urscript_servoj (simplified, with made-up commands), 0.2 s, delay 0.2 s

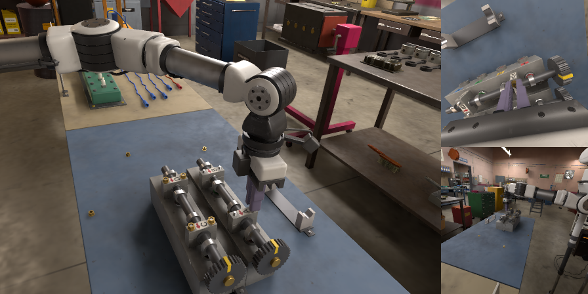R joints 12 96 95 63 83 88 128, 714 -446 130, 0 0 -100, -38 -92 0, 9. Torso joints 629. Base. Camera 357 -745 530, 56 64 -52, 77 -63 6
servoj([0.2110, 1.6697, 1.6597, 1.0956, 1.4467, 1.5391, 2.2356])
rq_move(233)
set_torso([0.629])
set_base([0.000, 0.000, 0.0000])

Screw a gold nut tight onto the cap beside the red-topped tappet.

servoj([0.2145, 1.6591, 1.6490, 1.0875, 1.4621, 1.5493, 2.7465])
rq_move(255)
set_base([0.000, 0.000, -0.0002])
